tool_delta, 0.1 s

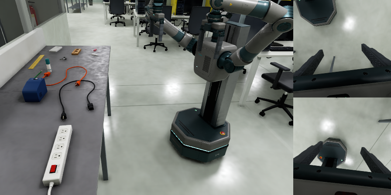R 78 348 1432, 0 100 0, -42 0 91, 128. L 352 334 1069, 0 100 0, 42 0 -91, 128. Base. Camera 1453, 2 51 86, 100 -4 0

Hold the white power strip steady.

R502500501500500500500 L499501501500500500500 B511513497
